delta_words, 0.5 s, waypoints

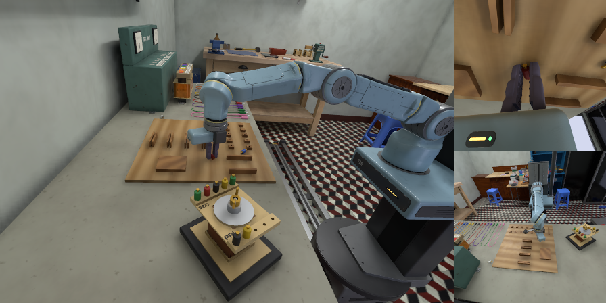R -10 356 580, 0 100 0, 88 0 47, 11. Base. Camera 377, 5 51 86, 100 -9 0

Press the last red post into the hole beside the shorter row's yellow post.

R right 2 up 35 near 4 tipaway 0 close 11 B500499500
